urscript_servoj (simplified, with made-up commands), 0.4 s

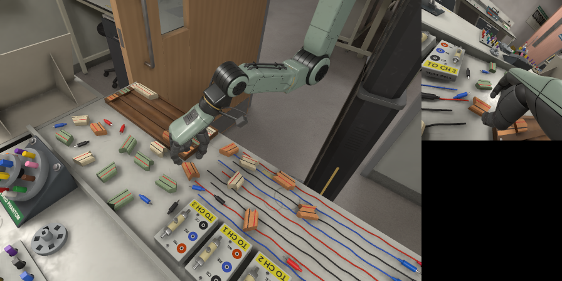R joints -65 0 107 -8 -71 13, 302 451 62, 0 0 -100, 62 79 0, 25, tips 20 25 148, 20 86 149, 8 52 89, -13 48 80. Torso joints 817. Base. Camera 26 851 637, 32 -62 -72, -87 -49 3
servoj([-1.1321, 0.0083, 1.8691, -0.1452, -1.2433, 0.2259])
rq_move(199)
set_thumb([0.020, 0.025, 0.148])
set_index([0.020, 0.086, 0.149])
set_middle([0.008, 0.052, 0.089])
set_ring([-0.013, 0.048, 0.080])
set_torso([0.817])
set_base([0.000, 0.000, 0.0000])

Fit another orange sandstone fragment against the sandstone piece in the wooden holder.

servoj([-1.1243, 0.0098, 1.8571, -0.1207, -1.2327, 0.1978])
rq_move(198)
set_thumb([0.019, 0.025, 0.148])
set_index([0.019, 0.087, 0.149])
set_middle([0.008, 0.053, 0.089])
set_ring([-0.013, 0.048, 0.079])
set_base([0.000, 0.000, 0.0001])
